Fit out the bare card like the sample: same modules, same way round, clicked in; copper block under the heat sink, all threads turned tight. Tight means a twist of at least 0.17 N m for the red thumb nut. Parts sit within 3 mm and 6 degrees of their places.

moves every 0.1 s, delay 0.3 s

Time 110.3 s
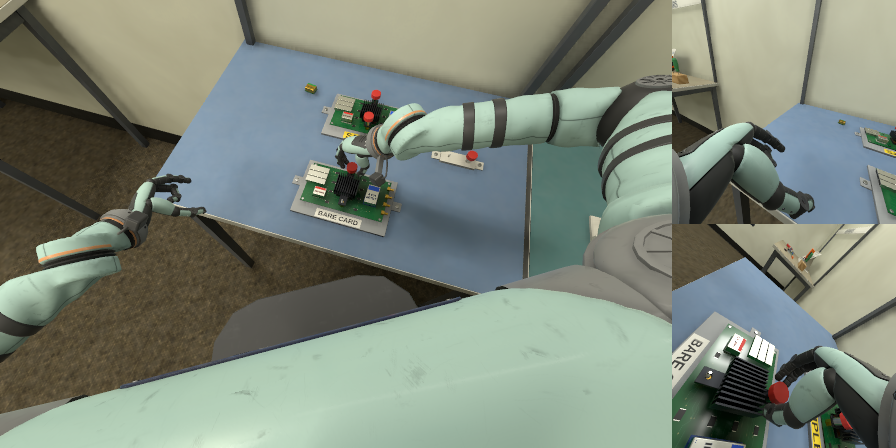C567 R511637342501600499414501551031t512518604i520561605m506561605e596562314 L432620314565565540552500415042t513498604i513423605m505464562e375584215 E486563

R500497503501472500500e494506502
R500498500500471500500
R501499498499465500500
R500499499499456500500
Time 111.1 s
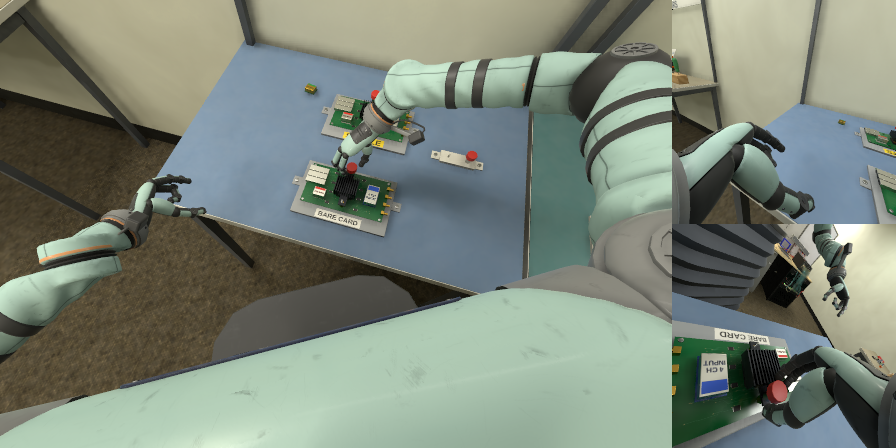C567 R511637343500600500416500446031t513518604i520561605m505561605e583563320 L432620314565565540552500415042t513498604i513423605m505464562e375585215 E486563

R500499499501449499500
R500498500501448499500
R500498500501448499500
R501498499501448499500
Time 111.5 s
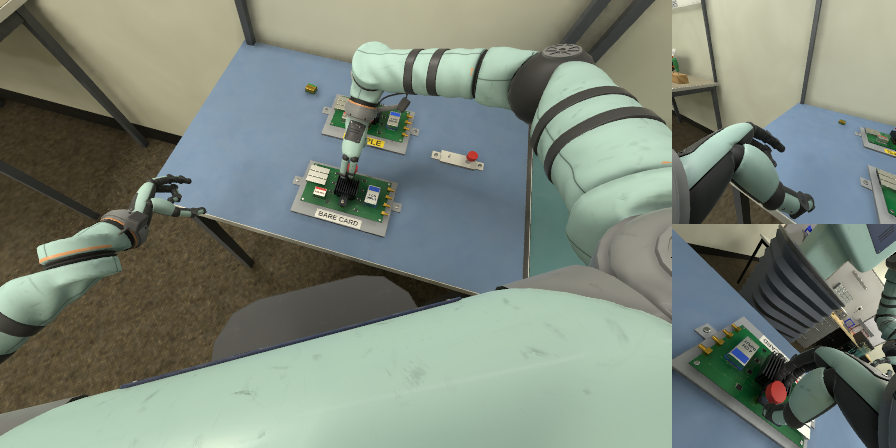C567 R511637342499600500469500405031t513518604i520561605m505561605e570565324 L433620314565565540552500415042t513498604i513423605m505464562e375585215 E486563

R501498499501449499500e474496501
R501499500502448499500
R501499500502460499500
R500498499501481499500
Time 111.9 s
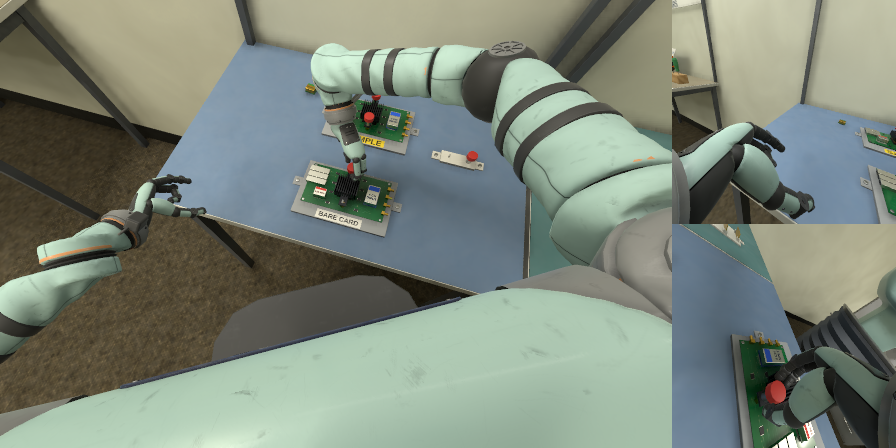C567 R511637342499600499546500411031t513518604i520561605m505561605e554566325 L433620314565565540552500415042t513498604i513423605m505464562e375584215 E486563

R501498499
hold
hold
Rt500505500i500495500m500495500
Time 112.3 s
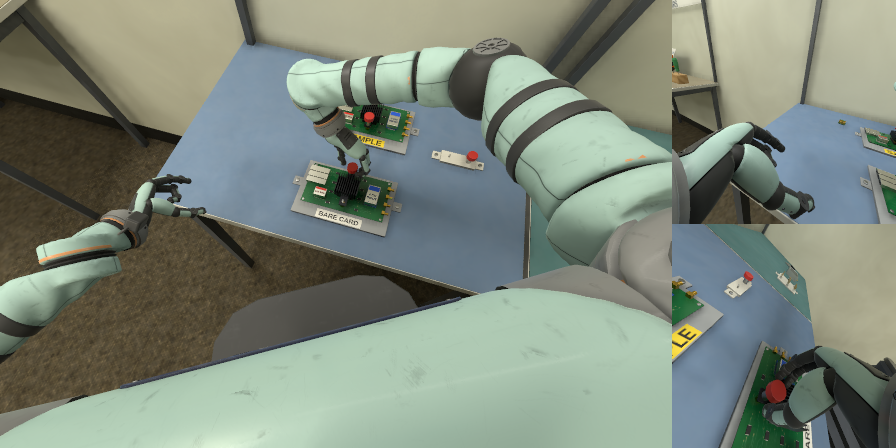C567 R511637342500600500581500442031t513518604i520561605m505561605e549565325 L433620314565565540552500415042t513498604i513423605m505464562e375584215 E486563

Rt500510500m500490500
Ri500495500m500495500
Rt500504500m500501500
Rt501504499i499497499m500496498
Rt502516494i498491497m499489496
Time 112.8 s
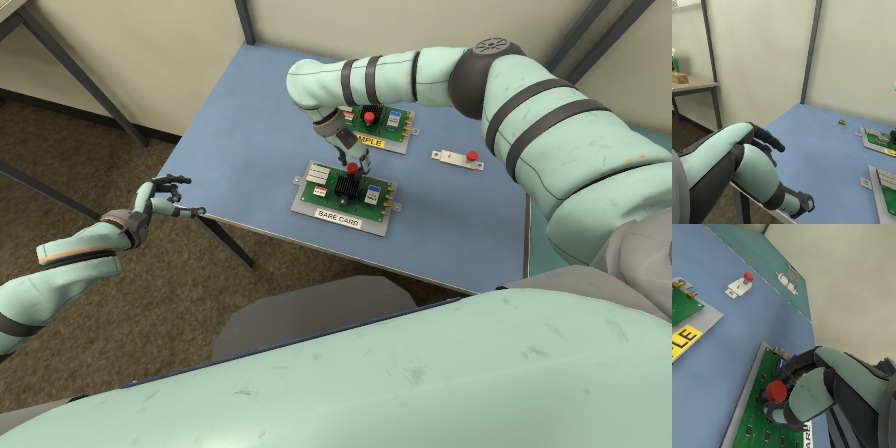C567 R511637342500600500581500441023t513521604i520558605m506557605e549565325 L433620314565565540552500415042t513498604i513423605m505464562e375584215 E486563

Rt502523491i498487496m499486495
hold
R501499500500507500500
R501499500500520500500m500488495
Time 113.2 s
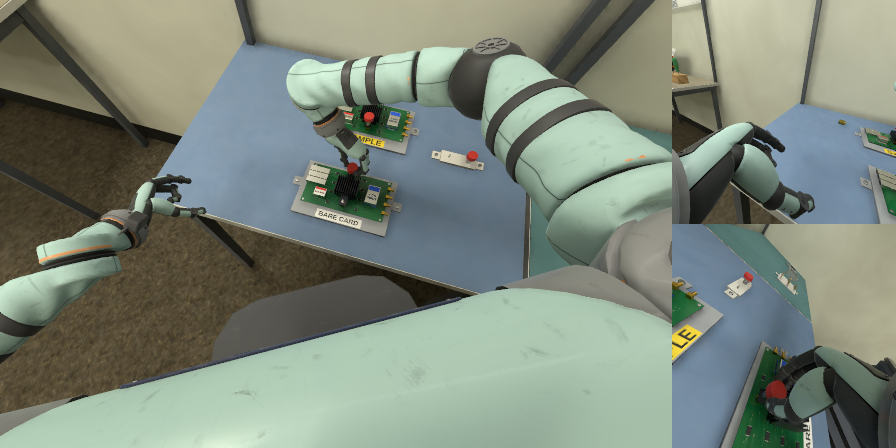C567 R511637342500600500581500441017t513526604i520556605m505555605e549565325 L433620314565565540552500415042t513498604i513423605m505464562e375584215 E486563

R501499499500534500500
R501499499501545500500
R502499500501551500500
R502499499500552501500
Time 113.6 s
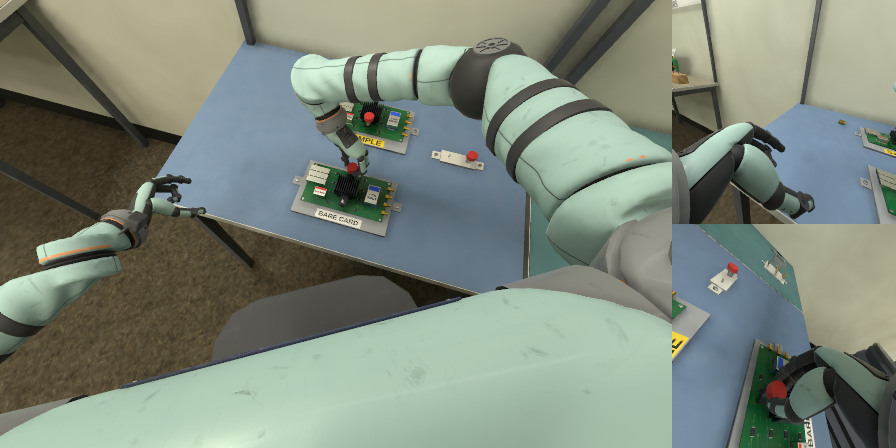C567 R511637343501600500567500426017t512526604i521555605m505555605e550565326 L433620314565565540552500415042t513498604i513423605m505464562e375584215 E486563

R502499499500552501500t504525489i497487495m499486494e535500498
R501499499500552501500t504528487i497485495m499485493
R501499499500551500500t505531485i497484494m499484493
R501499498500551500500t504528487i498485495m500486494
